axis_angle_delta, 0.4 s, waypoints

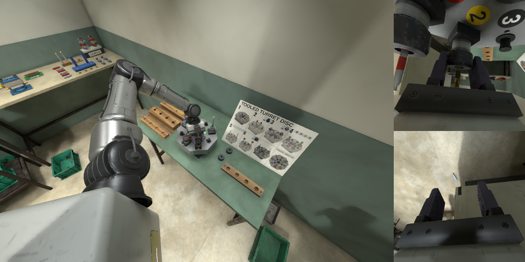R 322 -411 401, 0 0 -100, 62 -79 0, 61. L 295 488 145, 4 -57 -82, 100 8 0, 40. Base. Head 75 52. Camera 179 73 769, 16 60 -78, 97 -25 0

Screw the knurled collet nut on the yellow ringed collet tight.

right position: 0.0 0.0 0.0; rotation: -0.48 0.09 0.88 0.2
left position: 0.0 -0.1 0.0; rotation: -0.01 0.00 -1.00 39.2; gripper: 0.1
base: 0.0 0.1 0.0
head: -0.2 0.0
